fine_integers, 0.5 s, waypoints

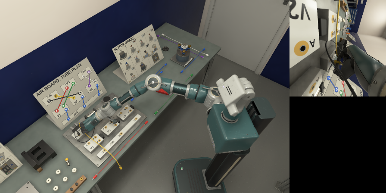R 837 -218 887, 75 -34 -57, 41 91 0, 2, tips 18 34 107, 18 56 109, 7 46 62, -10 43 56, -22 42 51. Base. Camera 515 523 2100, -6 -61 -79, -100 10 0
83665,-21759,88671,4603,21400,-2369,165,1760,3412,10678,1843,5604,10891,669,4550,6241,-994,4342,5558,-2212,4175,5094,0,0,0

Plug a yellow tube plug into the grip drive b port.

83426,-21601,87761,4594,21387,-2368,0,1814,4246,10303,2043,4800,10461,670,4558,6242,-1005,4302,5562,-2177,4176,5097,0,-8,0
